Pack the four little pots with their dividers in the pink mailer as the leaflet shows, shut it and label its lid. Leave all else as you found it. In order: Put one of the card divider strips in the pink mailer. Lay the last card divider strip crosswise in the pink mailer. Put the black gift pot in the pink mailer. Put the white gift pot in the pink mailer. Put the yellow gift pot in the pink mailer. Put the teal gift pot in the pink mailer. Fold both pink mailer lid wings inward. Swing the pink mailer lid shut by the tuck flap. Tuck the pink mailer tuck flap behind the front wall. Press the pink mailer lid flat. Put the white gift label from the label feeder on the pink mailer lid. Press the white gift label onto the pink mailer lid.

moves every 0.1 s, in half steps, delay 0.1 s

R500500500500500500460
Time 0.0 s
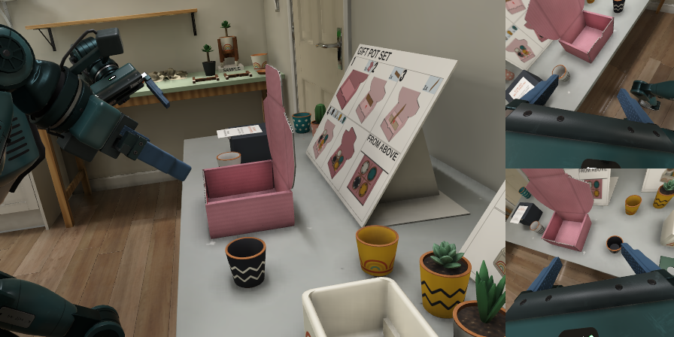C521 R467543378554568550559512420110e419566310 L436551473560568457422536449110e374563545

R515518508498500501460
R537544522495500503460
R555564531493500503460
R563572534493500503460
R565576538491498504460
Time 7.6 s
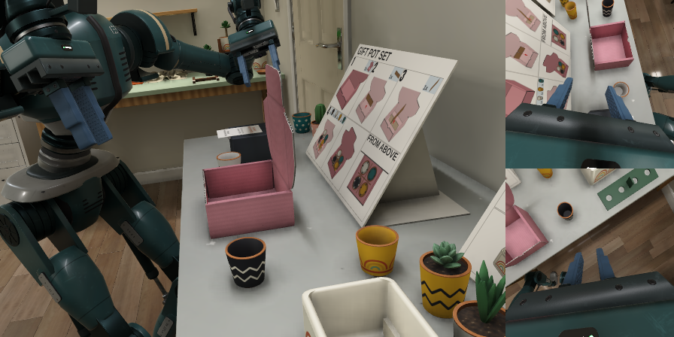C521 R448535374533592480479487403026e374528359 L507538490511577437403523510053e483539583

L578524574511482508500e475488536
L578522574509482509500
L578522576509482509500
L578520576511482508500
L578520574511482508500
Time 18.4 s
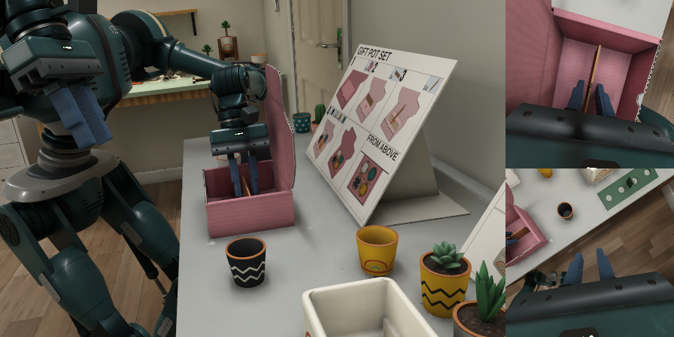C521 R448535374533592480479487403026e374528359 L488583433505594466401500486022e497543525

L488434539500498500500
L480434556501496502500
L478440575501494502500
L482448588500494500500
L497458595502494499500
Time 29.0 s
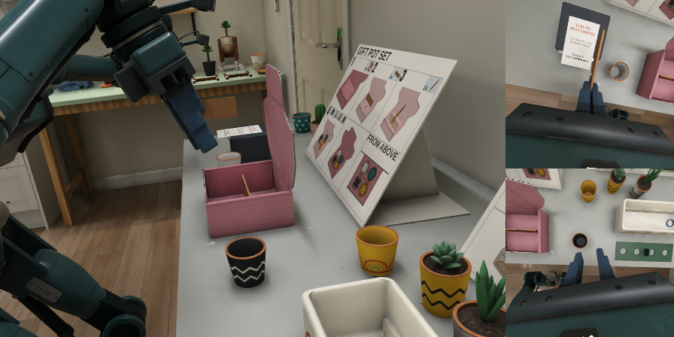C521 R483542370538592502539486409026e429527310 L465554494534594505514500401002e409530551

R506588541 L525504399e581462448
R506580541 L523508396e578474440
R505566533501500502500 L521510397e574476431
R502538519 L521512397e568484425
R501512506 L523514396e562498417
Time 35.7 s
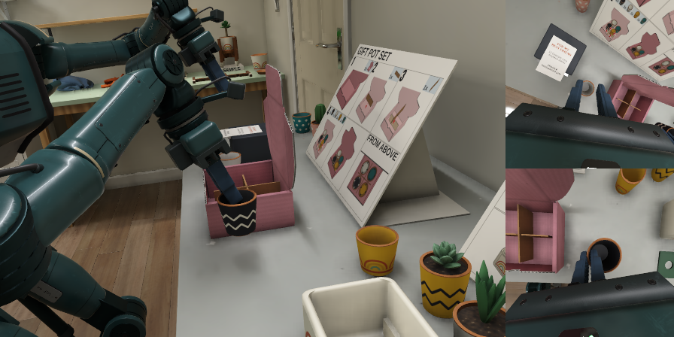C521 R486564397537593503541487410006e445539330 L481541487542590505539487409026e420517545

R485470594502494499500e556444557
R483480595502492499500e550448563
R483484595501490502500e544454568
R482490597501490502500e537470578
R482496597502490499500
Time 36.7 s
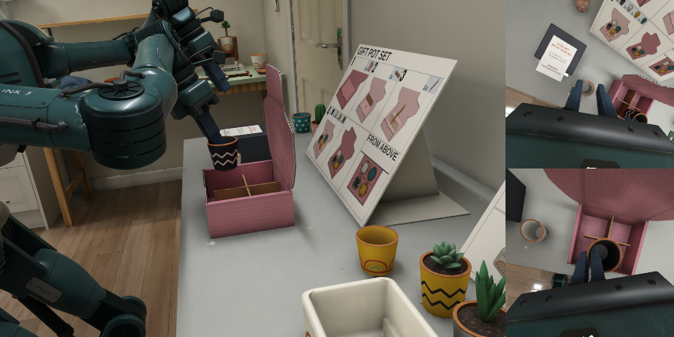C521 R478562443536593509555486417006e461528364 L481541488542590505539487409026e420517545

R499510503
hold
hold
hold
R500516504500498500500
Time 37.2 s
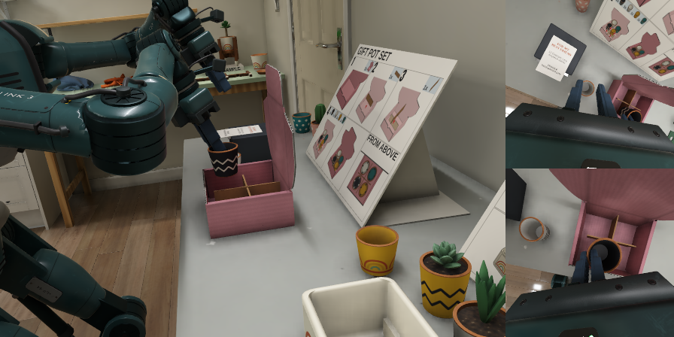C521 R478564444537592510555487418006e461529364 L481541487542590505539487409026e420517545

R501534506500496500500
R501546506
R501550502
R500552500
R499550498
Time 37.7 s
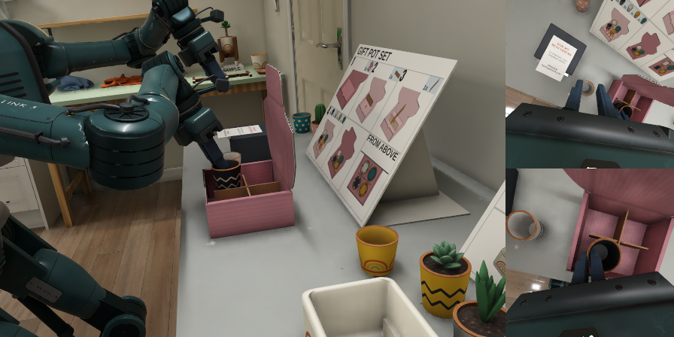C521 R478576445537592511557487419006e459535364 L481541487542590505539487409026e420517545

R499538498
R500524500
R500512500
R500506500500500500510
R502506499501500502507
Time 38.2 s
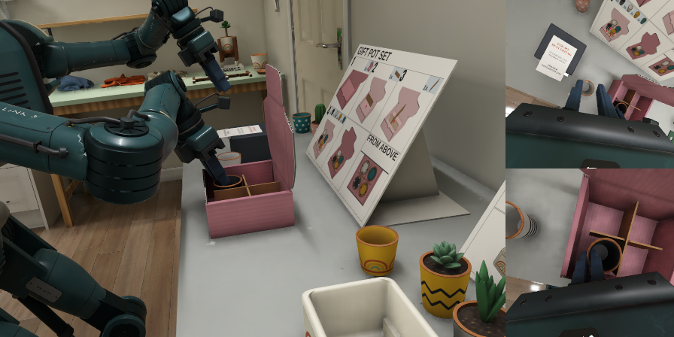C521 R477582445537592510557486419012e459538363 L481541487542590505539487409026e420517545

hold
R500500500500500500500
hold
hold
hold
R488472497 L482528495
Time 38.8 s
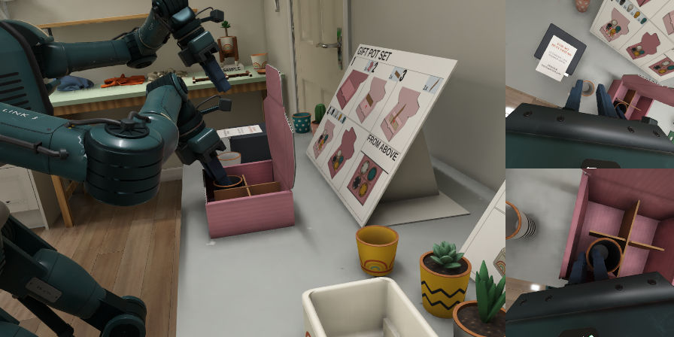C521 R478583444536593510557487419013e458538363 L481541487542590505539487409026e420517545

R479444493500500500513 L465556492
R483436479500502500500 L463570491
R495444462501504502500 L472574491
R518464436503510501500 L484562494
R541482414504514500500 L494542496
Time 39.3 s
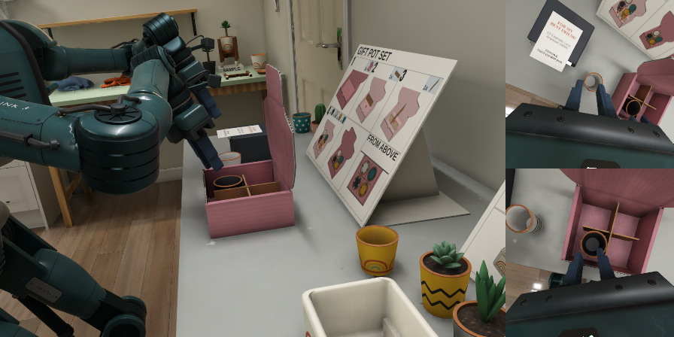C521 R476568436537593510554488416026e459532355 L473559485542590505539487409026e415525548

R552492406505516502500 L499524498
R555496407505516502500 L500512500
R558498408505518502500
R561496409507520501500
R563494410507522501500 L500500500
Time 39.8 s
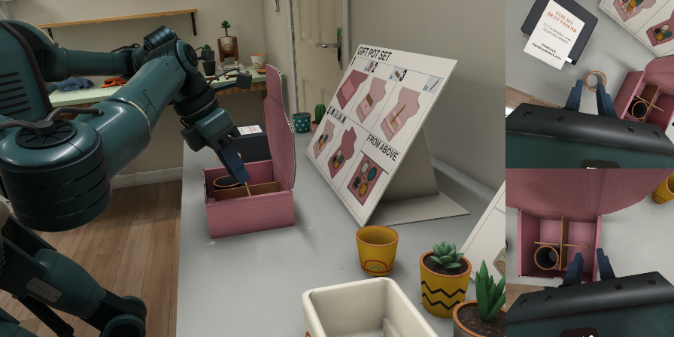C521 R492567410537593510539494408026e450531333 L473562485542590505539487409026e415527548

R565494413507522501500
R568492416507524501500
R570490415510526502500
R573486421510526502500
R576484423510528502500
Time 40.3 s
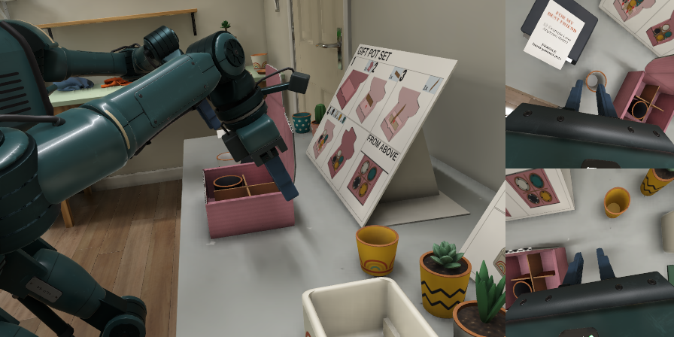C521 R511565387536593509517503401026e444529324 L473562485542590505539487409026e415527548

R581482428510530502500
R578484431510530502500
R571488439509528500500
R559494447509524500500
R534498470504514500500
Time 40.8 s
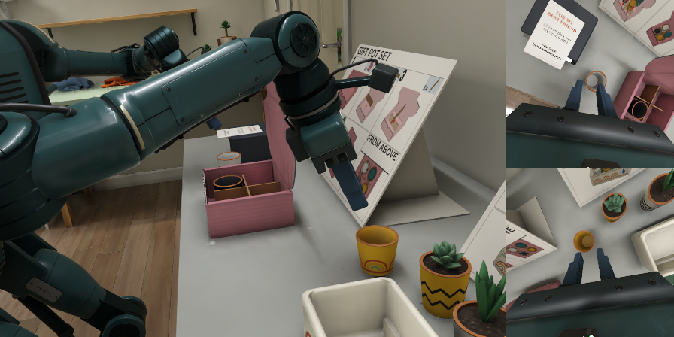C521 R531561369537593508490513401026e447526327 L473562485542590505539487409026e415527548

hold
hold
hold
L501526497
L503552496
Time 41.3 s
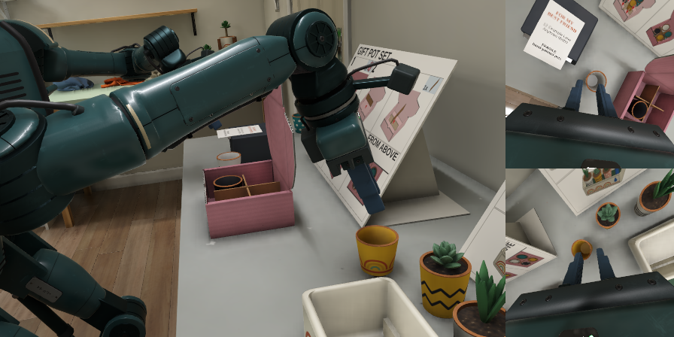C521 R533561368537593508488513402026e447526328 L473564485542590505539487409026e414528548

L505558497e496518500
Re499496498 L506554499
L510546502
L513540500
L516536501
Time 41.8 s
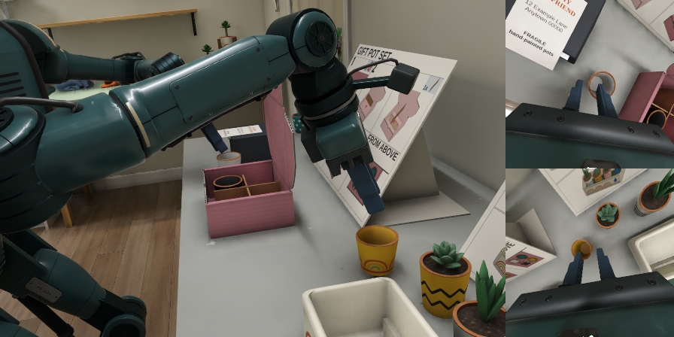C521 R533561368537593507488513402026e447526328 L475578485542591505539487409026e414533547

L514532502
L507520501
hold
hold
L500498500500500500474
hold
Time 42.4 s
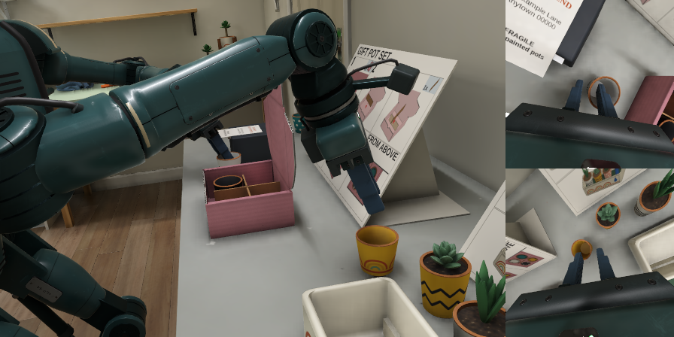C521 R533561368537593508488513402026e447526328 L477583485542591505539487409026e414535546

L500500500
hold
hold
hold
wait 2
L502470495
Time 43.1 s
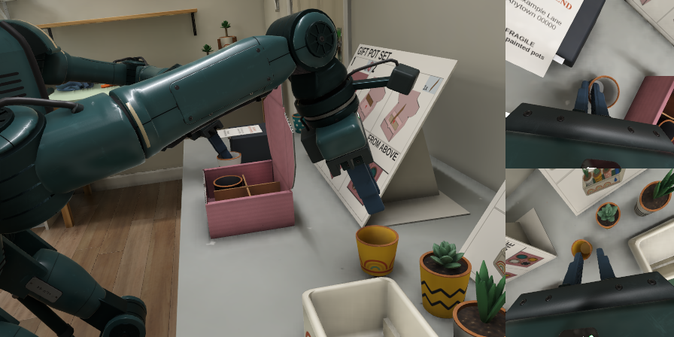C521 R533561368537593508488513402026e447526328 L477582485542590505539487409007e414535546

L505440487500498500500
L511422468500496500500
L520422448500494500500
L527432432500492500500
L532446423500492500500
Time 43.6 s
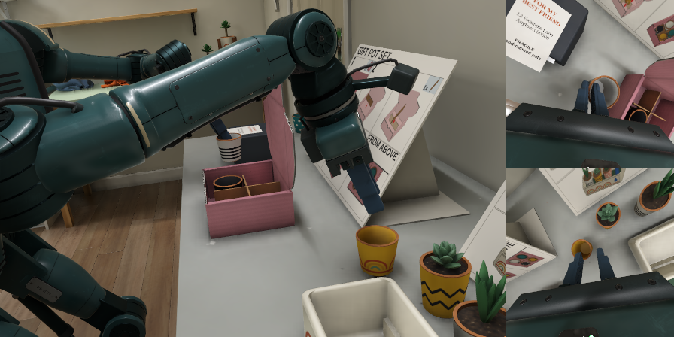C521 R533561368537593508488513402026e447526328 L480566476542591506542487410007e426529537

L537464416500492500500
L542480411500492500500
L543494410499492498500
L541504418499492498500
L528518447499494498500
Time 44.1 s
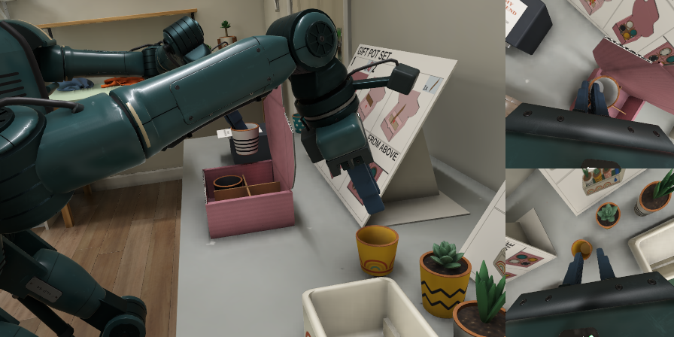C521 R533561368537593507488513402026e447526328 L492559451540591510550487414007e441526513

L513524476499496498500
L504520494
L502512499
L502504499
hold
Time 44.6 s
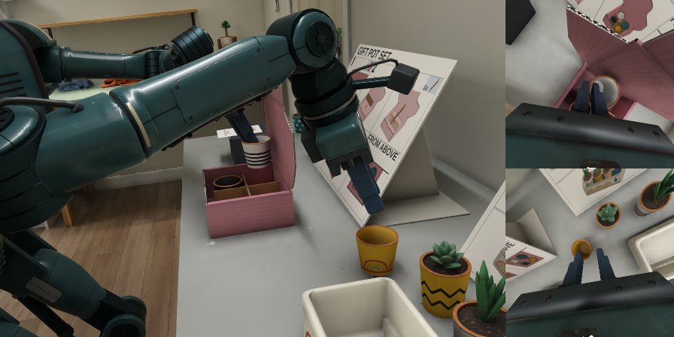C521 R533561368537593508488513402026e447526328 L494564447541591511551487415007e442527510

hold
L501514493500502500500
L502532486500504500500
L502546490
L501552497
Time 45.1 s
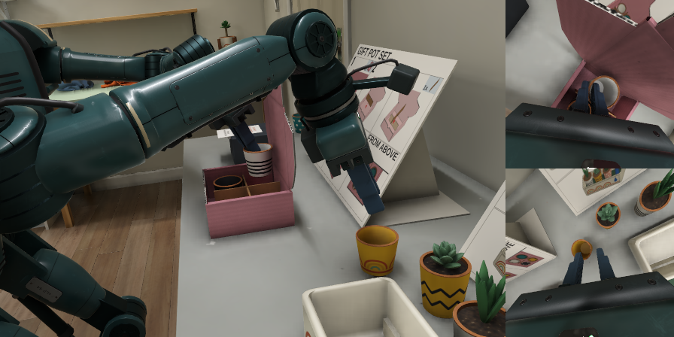C521 R533561368537593508488513402026e447526328 L494570445541591510550487414007e442530508

L500554500
L498552501
L498538501
L500524500
L500512500
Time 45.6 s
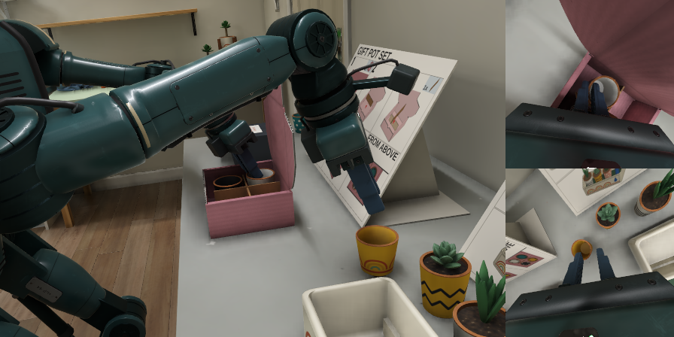C521 R533561368537593508488513402026e447526328 L494581445541591510550487414007e440536509

L500506500500500500510
L500504500500500500506
hold
hold
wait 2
R500526504 L488474497
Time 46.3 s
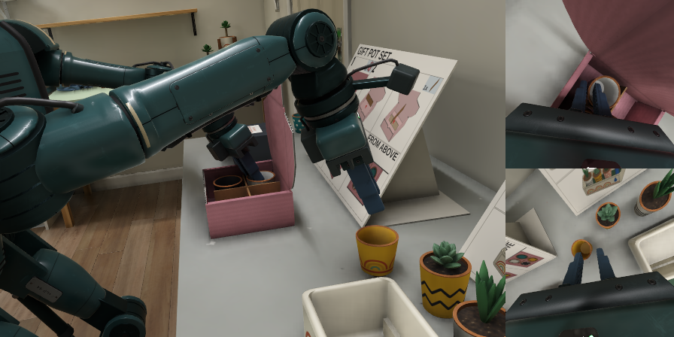C521 R533561368537593508488513402026e447526328 L494582445541591510550487414013e440536509

R501552511 L476446496500500500513e506472508
R502560513 L475436508502502499500
R504556509 L481440525
R507548505 L495450558504504500500
R511542504 L506462586506506499500
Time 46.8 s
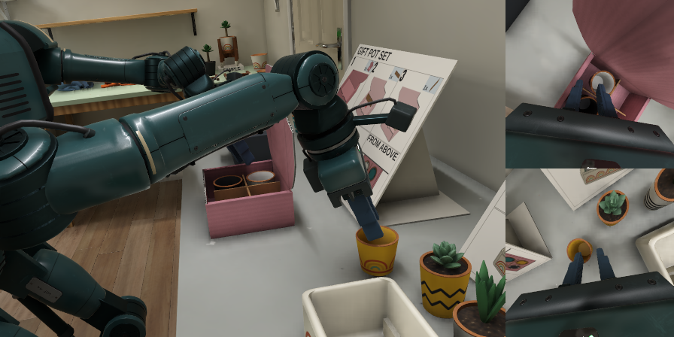C521 R533575370537593508488513402026e447531330 L489568449542590510548487413026e440529515

R513538505 L514474602505508497500
R513534505500500500474 L519480604505508497500
R507520501 L523484604506508499500
R502508499 L525486603506508499500
L527490602507508497500
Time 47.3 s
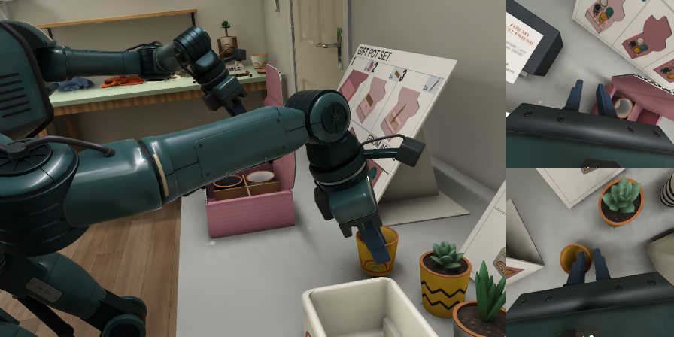C521 R536583371537593508488513402008e448534332 L494562477544589512542492409026e429525535

L530492603507508497500
L534496603508508498500
L532498595508508498500
L521498557
L507500519501502497500
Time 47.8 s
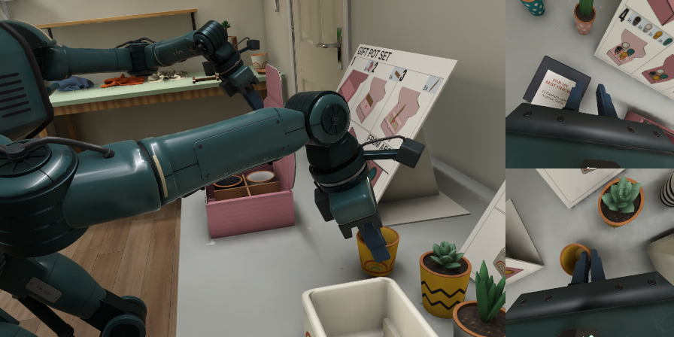C521 R536583371537593508488513402006e448534332 L502560504547587515535497406026e420523545

hold
hold
hold
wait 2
L501500497
hold
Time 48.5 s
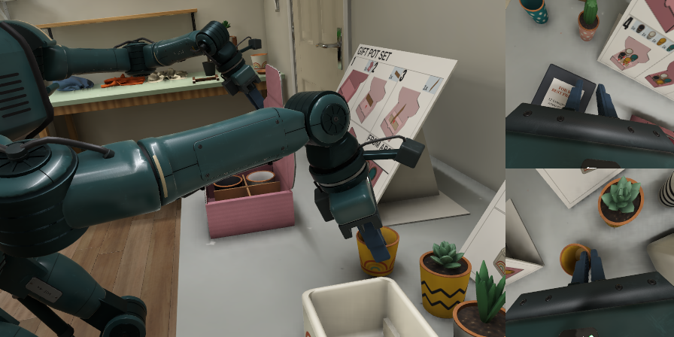C521 R536583371537593508488513402006e448534332 L503560505548586514534497406026e419523545

hold
hold
R487474506 L514500529504502500500
R471448514500502500500 L528502558506506499500
R445442524500504500500 L536504576507508497500e483492515
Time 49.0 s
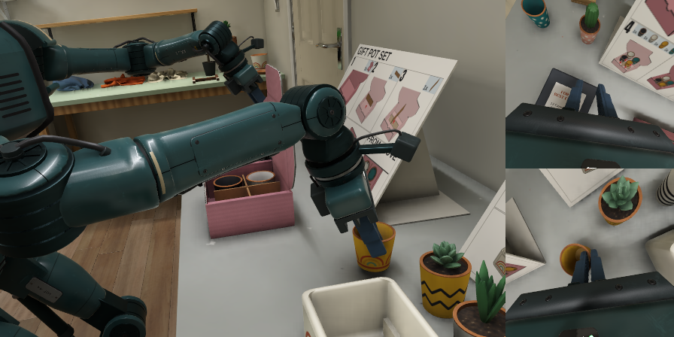C521 R533577372537593507487513402006e447532330 L506561511548586516532499405026e418523546

R419452530500504500500 L539504581507510497500
R406462534500506500500 L540502583507510497500
R405466537501506502500 L540502583509510496500
R409466546501506502500 L541502585509510496500
R413468555501508502500e501486497 L542502582509510496500
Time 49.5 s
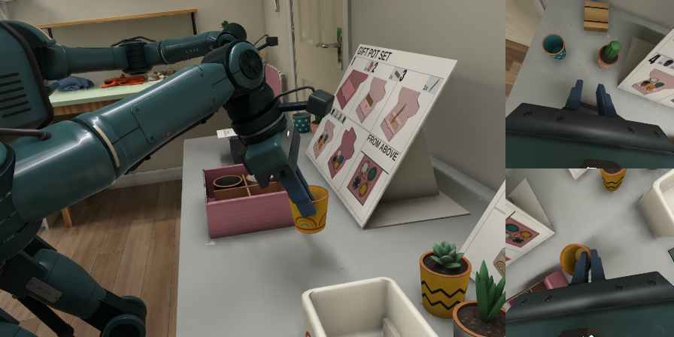C521 R509566382538592505482513402006e441530321 L517562534553583517523506403026e416522547

R423468566501508502500 L542502582509510496500
R433470577501508502500 L541502580509510496500
R438476588501508502500 L536502571507508497500
R441482590500508500500 L530502557505508497500
R445494589500508500500 L516500532
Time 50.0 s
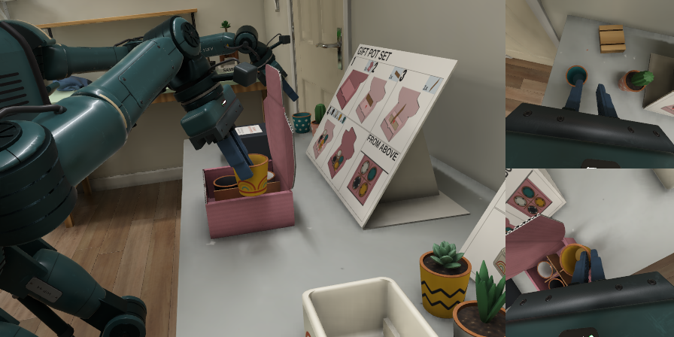C521 R490559403538592502474513404006e449529332 L527563554556581518514512402026e421522544

R451506583501510502500e540488565
R467518556e524488542
R484524527e509504518 L500500500
R494522510 L502500499502500499500
R497512504500502500500
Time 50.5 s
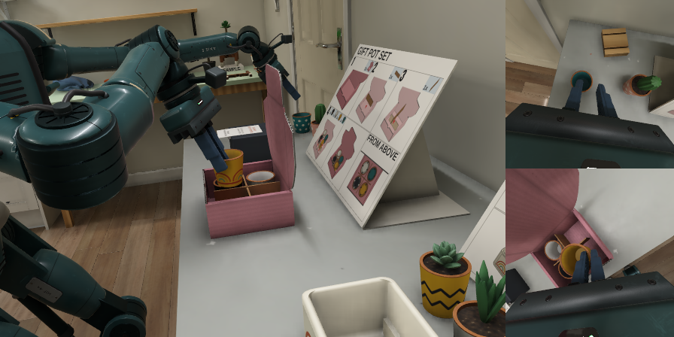C521 R482563416538593500470513405006e455529342 L528563555557580519514513402026e421522543

hold
hold
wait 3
L498500501
hold
hold
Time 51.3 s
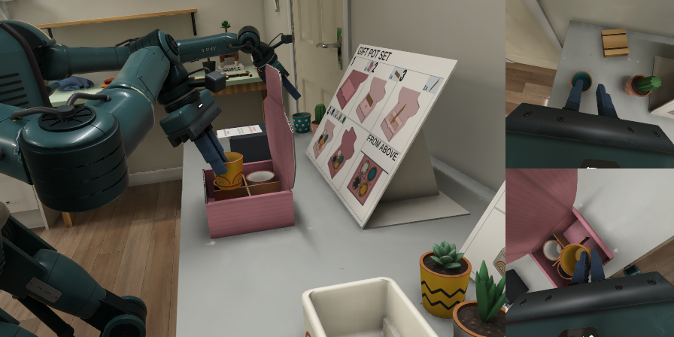C521 R482564416538593500469512406006e455529342 L528563555557580519514513402026e421522544

hold
R501516506502498499500
R501532511
R500544509
R500552504
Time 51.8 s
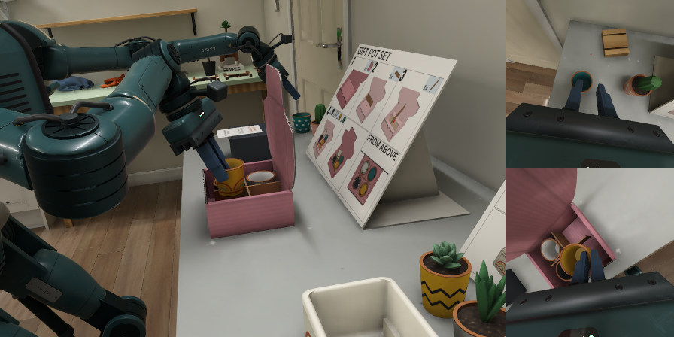C521 R482570418538592501470513405006e455532343 L528563555557580519514513402026e421522544

R500554500
R499552498
R500538500
R500524500
R500512500
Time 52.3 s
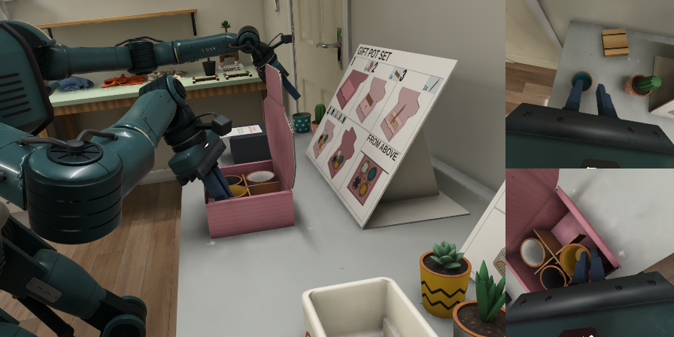C521 R482581418538592501470513405006e453538342 L528563555557580519514513402026e421522544

R500508500498500501510
R500508500499500503507
hold
hold
hold
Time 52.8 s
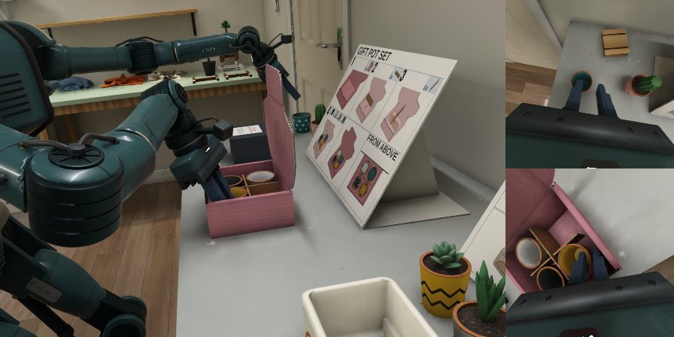C521 R482583418537593501470513405013e453538342 L528563555557580519514513402026e421522544

hold
R489472501 L502526499
R478444500500498500517 L504550500
R478438495498492501500 L507560501
R486444489496486502500 L510554502
